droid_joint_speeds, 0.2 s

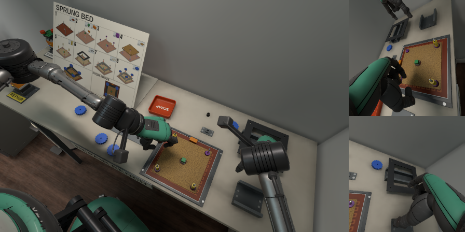R joints 94 63 -81 107 60 -75 58, 561 -267 106, 0 1 -100, 98 -19 0, 59, tips 15 -3 124, 15 97 125, 6 43 74, -10 40 66, -21 39 60. L joints 92 36 -88 122 58 -65 51, 426 -34 63, 1 -1 -100, -77 64 -1, 12, tips 17 -28 106, 17 -66 107, 7 -43 74, -10 -40 66, -21 -39 60. Torso joints 252. Base. Camera 257 -211 603, 45 34 -83, 65 -76 4

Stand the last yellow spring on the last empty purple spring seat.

[0.00, -0.01, 0.00, -0.01, 0.00, 0.00, -0.01, 0.39, 0.000, 0.000, 0.000, 0.000, 0.000, 0.000, 0.000, 0.000, 0.000, 0.000, 0.000, 0.000, 0.000, 0.000, 0.000, 0.00, 0.66, 0.05, 0.06, 0.71, 0.49, -1.35, 0.88, 0.000, 0.000, 0.000, 0.000, 0.000, 0.000, 0.000, 0.000, 0.000, 0.000, 0.000, 0.000, 0.000, 0.000, 0.000, -0.002, 0.000, 0.000, 0.00]
